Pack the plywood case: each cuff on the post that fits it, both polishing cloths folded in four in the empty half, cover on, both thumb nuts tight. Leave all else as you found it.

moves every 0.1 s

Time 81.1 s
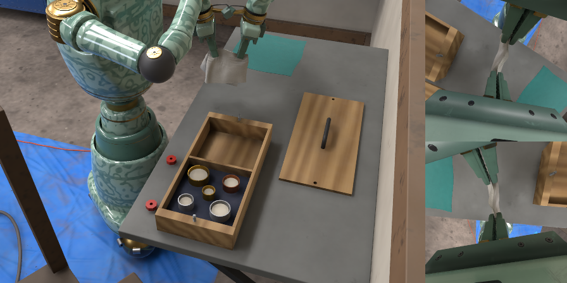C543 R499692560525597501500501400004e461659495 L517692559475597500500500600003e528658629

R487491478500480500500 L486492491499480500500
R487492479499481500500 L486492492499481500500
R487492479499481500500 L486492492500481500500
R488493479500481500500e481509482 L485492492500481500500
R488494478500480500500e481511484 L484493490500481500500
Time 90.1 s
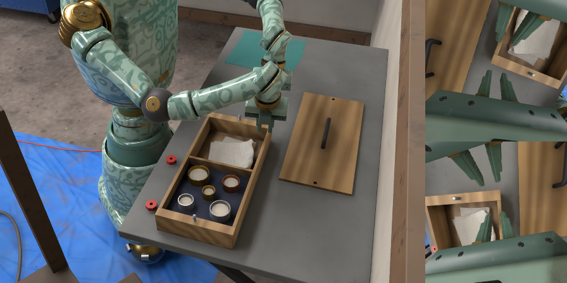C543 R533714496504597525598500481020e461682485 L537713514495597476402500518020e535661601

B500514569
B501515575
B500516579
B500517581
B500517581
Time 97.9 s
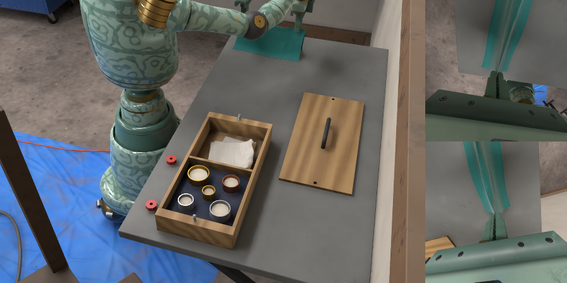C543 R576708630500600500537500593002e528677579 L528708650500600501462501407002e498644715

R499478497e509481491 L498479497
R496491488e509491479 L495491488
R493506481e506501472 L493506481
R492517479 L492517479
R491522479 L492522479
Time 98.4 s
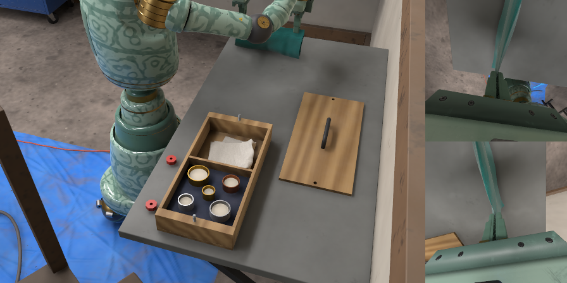C543 R573708623500600500537500593002e531674569 L525709642500600501462501407002e500642710

R491523480 L492523480
R492523480 L491523480499500500500
R492523480 L492522480
R492524480 L492523480
R492523480 L492523480e506517484
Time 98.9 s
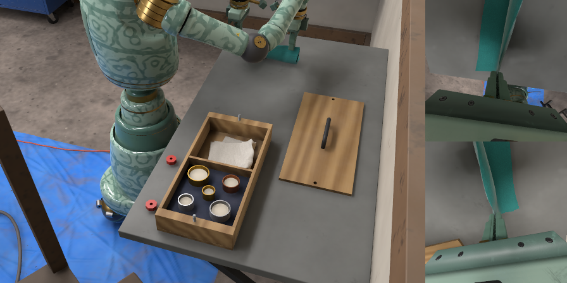C543 R569720612500600500537500593002e528684557 L520720632500600500462500407003e504649702

R492523480 L492523481
R492522481 L492522481
R493520482 L493520482
R494518484 L494517484
R494515485 L494515486500500500500
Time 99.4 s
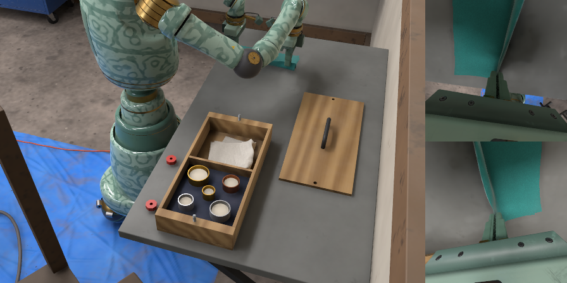C543 R565730603500600500537500593002e523692547 L517730622500600500462500407002e506657693

R495513487 L494513487
R497508492 L496508492
hold
R499501500
hold
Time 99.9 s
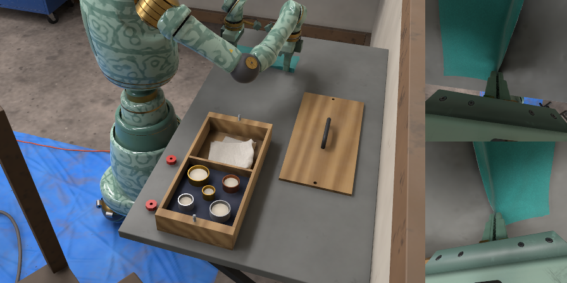C543 R564733600500600500537500593002e521694544 L516733620500600500462500407002e506659689

L500501500
R500501500500500500518 L500501500500500500517
hold
R500500500 L499500500
hold
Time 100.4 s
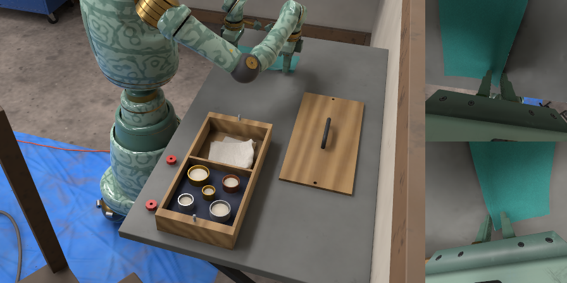C543 R564733600500600500537500593020e521694544 L516733620500600500462500407020e506659689

R499498500 L500498500
R498485499e505493498 L500487500
R497472495500500500520 L500475500
R489467482500499500500 L499471499
R480471468500497500500 L499475499
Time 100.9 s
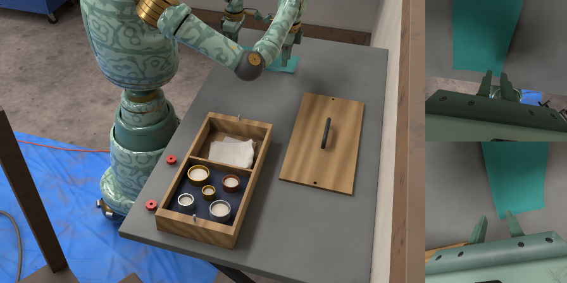C543 R562723597500600500537500593040e523688539 L516724620500600500462500407019e507653690

R473480458500496501500 L499485499
R471489454500496501500
R470493452500496501500
R469494451500496501500e472489451 L500501500
R469493451499496501500e468487453
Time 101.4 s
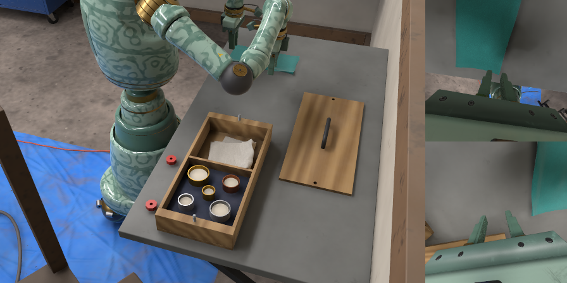C543 R545715572501600501529499596040e513682513 L516720620500600500462500407019e507650690

R469493451499496501500
R469493452500496501500
R469494452500496501500
R472495455500496501500
R474495458499497501500
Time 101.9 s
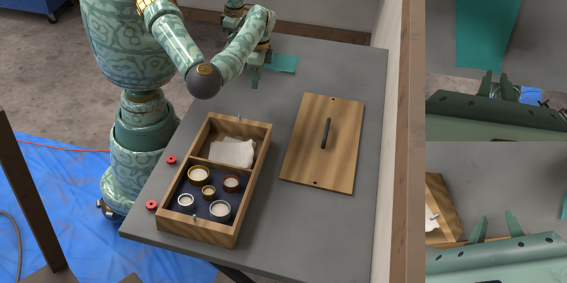C543 R531712550500600501523499597040e491667490 L516720620500600500462500407019e507650690

R475495461499496501500
R476494463500495500500e460396491
R477494462500496499500
R474494457500497499500
R471496453500497500500
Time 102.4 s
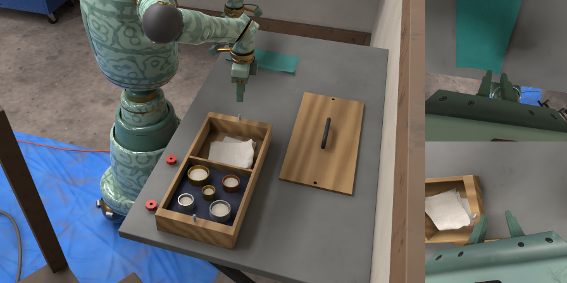C543 R516708527501600500516500599040e468624486 L516720620500600500462500407019e507650690

R469499452500496501500
R469502452500496501500e450482508
R470507453500496500500e454495506
R472512455500496500500e461500505
R476515463499496501500e475503504
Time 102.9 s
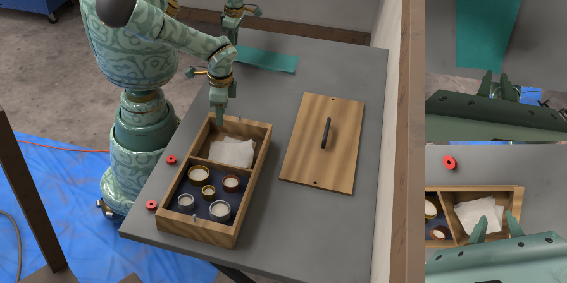C543 R500711503501600501509499600040e443616490 L515720620500600500462500407019e507650690

R482515472499497501500
R491510486
R497504495
hold
hold
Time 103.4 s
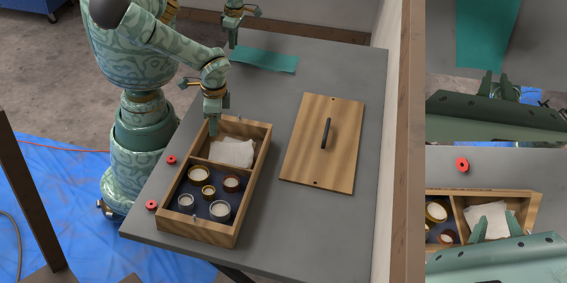C543 R497714498500600500507500600040e439617491 L516720620500600500462500407019e507650690

R499501500
hold
hold
hold
R500513503500506500500
R501526506500513500500
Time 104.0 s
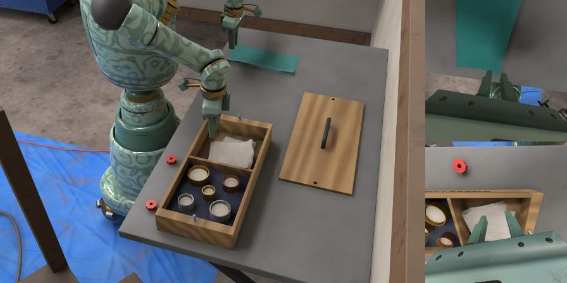C543 R497718498500600500513500599040e440617490 L516720620500600500462500407019e507650690

R501534508500517500500
R500534508500517500500
R500529507500514500500
R500522505500510500500
R500518503
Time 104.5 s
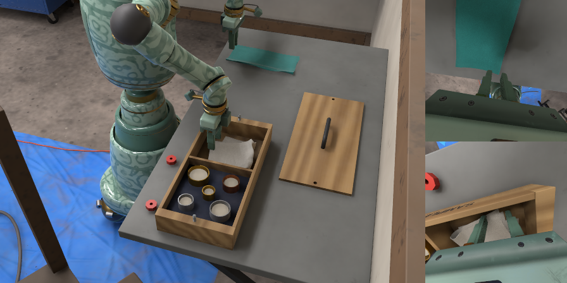C543 R497732502500600501537500593040e451624485 L516720620500600500462500407019e507650690

R499515501e504509496
R499511501
R499511501501500500500
hold
hold
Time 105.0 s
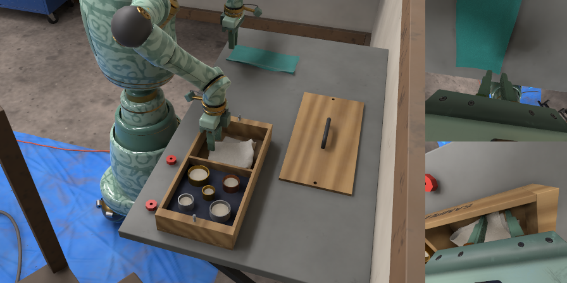C543 R498733502501600498537502593040e451626485 L515720620500600500462500407019e507650690

R499507501
R499505501503500501489
R499504500
R499505501502499500486
R499505501
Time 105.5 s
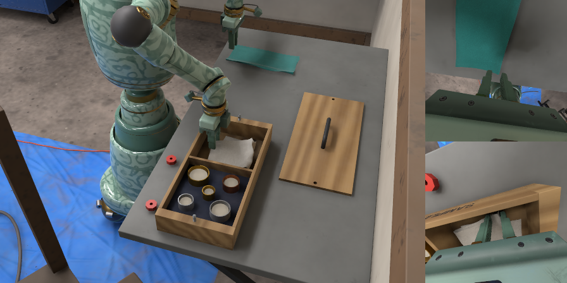C543 R497732501500600498537502593020e451625485 L515720620500600500462500407019e507650690

R499505501502500500490
L500501500
R499505500502500500494
R499505500501499501494
R499505498
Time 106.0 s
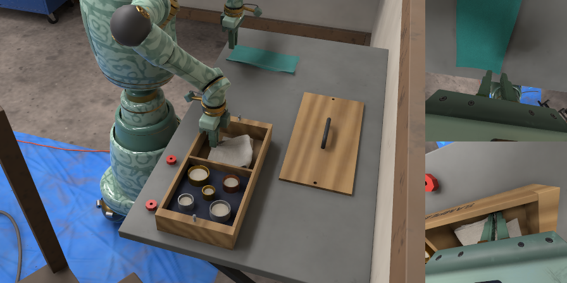C543 R497732501500600499537501593006e451625485 L515720620500600500462500407019e507650690

hold
R499505499501500500500
hold
R499504498
R499500499
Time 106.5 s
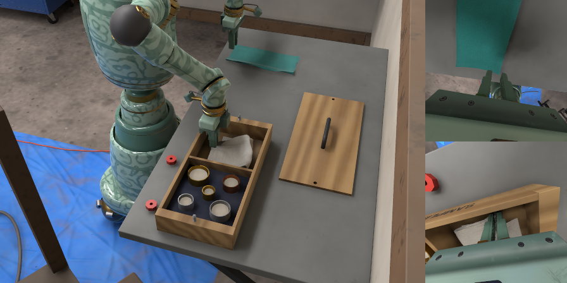C543 R497732501500600500537500593006e450625485 L516720620500600500462500407019e507650690

R499496499500500501490
hold
R499499500
hold
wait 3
R504499502500502500500
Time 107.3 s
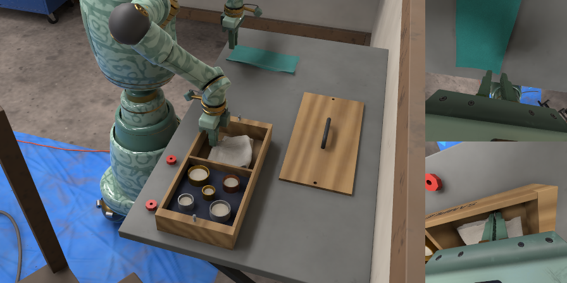C543 R497731501500600500537500593003e450624485 L516720620500600500462500407019e507650690

R508497504500504500500
R510498505500505500500
R509500505500505499500
R509503504500504499500
R509504504500504500500
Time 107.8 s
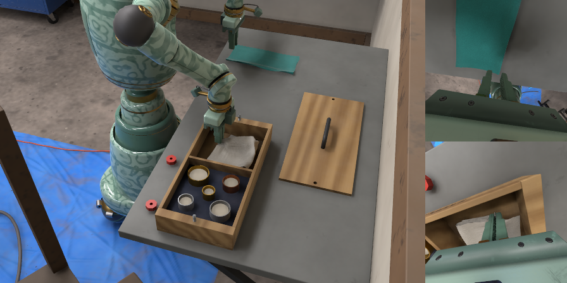C543 R501730503500600500544500590003e453625485 L516720620500600500462500407019e507650690

R506503503
R502502501500501500527
hold
R499500500
hold
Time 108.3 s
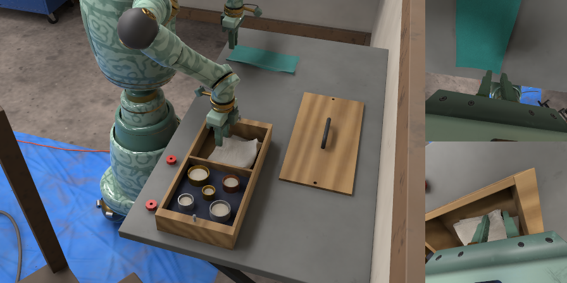C543 R503731503500600500546500589030e454626484 L516720620500600500462500407019e507650690

R500498500
R500491500
R500482500e488491504
R499476500e484488505
R499474501e485487506
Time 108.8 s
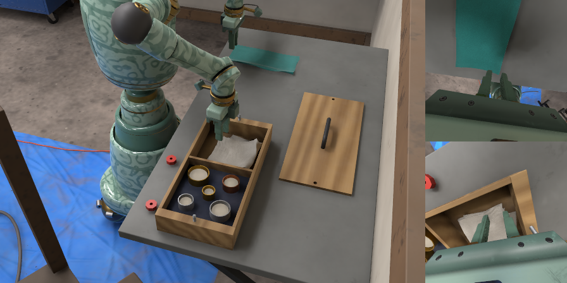C543 R503725503500600500546500589030e450623486 L516720620500600500462500407019e507650690

R499476501
R500480500
R500489500
hold
hold
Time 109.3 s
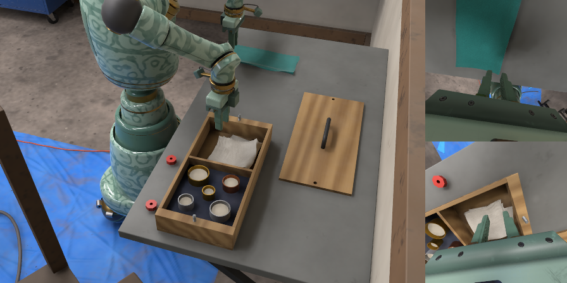C543 R503715503500600500546500589030e446619488 L516720620500600500462500407019e507650690

hold
hold
R497512500500500500470
R495523499
R494529498
R494529498
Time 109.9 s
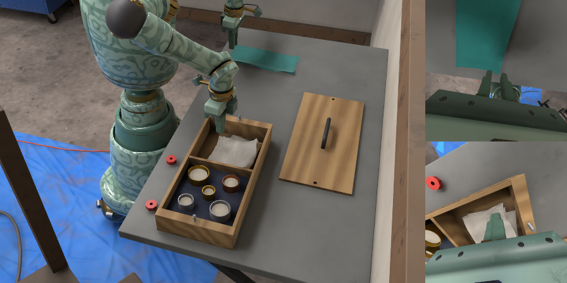C543 R502723503500600500546500589000e449622486 L516720620500600500462500407019e507650690

R495525499
R497520500
R498516500
R499513500e504508498
R499508500e499506498
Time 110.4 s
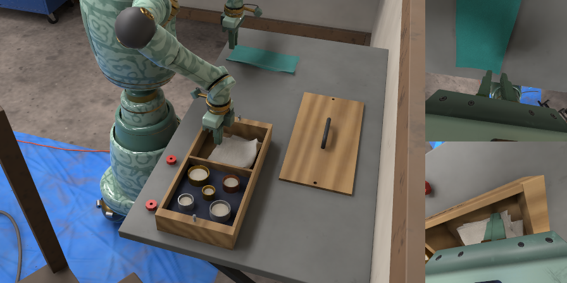C543 R500732503500600500546500589000e453626484 L516720620500600500462500407019e507650690

R499504500e500502500
Re501501500
hold
hold
hold
R500503500500501500500
